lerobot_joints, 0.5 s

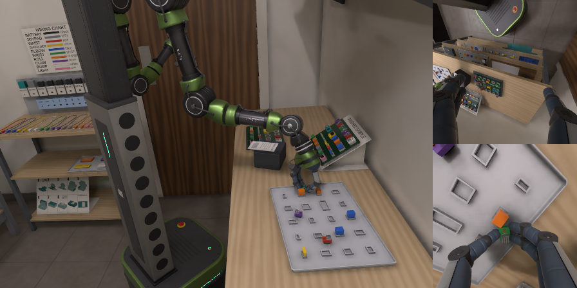R joints 63 4 80 -19 -52 -146, 269 -636 24, 0 6 -100, -2 100 6, 13, tips 0 -16 145, 12 14 146, -12 14 146. L joints 6 -3 130 0 -101 -132, 441 189 270, 0 -48 -88, 68 64 -35, 126, tips 0 75 145, 12 -74 147, -12 -74 147. Torso joints 754. Base. Camera -517 -1174 679, 54 71 -44, 76 -64 -10
{"right_j1.pos": 62.6, "right_j2.pos": 4.2, "right_j3.pos": 79.9, "right_j4.pos": -19.4, "right_j5.pos": -51.7, "right_j6.pos": -146.2, "right_grip.pos": 10, "right_thumb_x.pos": 0.0, "right_thumb_y.pos": -15.7, "right_thumb_z.pos": 144.8, "right_index_x.pos": 11.5, "right_index_y.pos": 14.4, "right_index_z.pos": 146.4, "right_middle_x.pos": -11.5, "right_middle_y.pos": 14.3, "right_middle_z.pos": 146.3, "left_j1.pos": 5.7, "left_j2.pos": -3.3, "left_j3.pos": 129.7, "left_j4.pos": -0.2, "left_j5.pos": -100.5, "left_j6.pos": -131.7, "left_grip.pos": 100, "left_thumb_x.pos": 0.0, "left_thumb_y.pos": 75.2, "left_thumb_z.pos": 145.4, "left_index_x.pos": 11.5, "left_index_y.pos": -74.1, "left_index_z.pos": 146.5, "left_middle_x.pos": -11.5, "left_middle_y.pos": -74.1, "left_middle_z.pos": 146.5, "t1.pos": 753.6, "forward.pos": 0.0, "left.pos": 0.0, "turn_left.pos": 0.0}

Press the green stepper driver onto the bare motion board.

{"right_j1.pos": 62.4, "right_j2.pos": 3.3, "right_j3.pos": 86.4, "right_j4.pos": -18.2, "right_j5.pos": -57.0, "right_j6.pos": -148.2, "right_grip.pos": 0, "right_thumb_x.pos": 0.0, "right_thumb_y.pos": -3.8, "right_thumb_z.pos": 140.1, "right_index_x.pos": 11.5, "right_index_y.pos": 5.0, "right_index_z.pos": 142.6, "right_middle_x.pos": -11.5, "right_middle_y.pos": 4.9, "right_middle_z.pos": 142.5, "left_j1.pos": 5.7, "left_j2.pos": -3.4, "left_j3.pos": 129.7, "left_j4.pos": -0.2, "left_j5.pos": -100.5, "left_j6.pos": -131.8, "left_grip.pos": 100, "left_thumb_x.pos": 0.0, "left_thumb_y.pos": 75.2, "left_thumb_z.pos": 145.4, "left_index_x.pos": 11.5, "left_index_y.pos": -74.1, "left_index_z.pos": 146.5, "left_middle_x.pos": -11.5, "left_middle_y.pos": -74.1, "left_middle_z.pos": 146.5, "t1.pos": 753.6, "forward.pos": -0.1, "left.pos": -0.1, "turn_left.pos": 0.0}
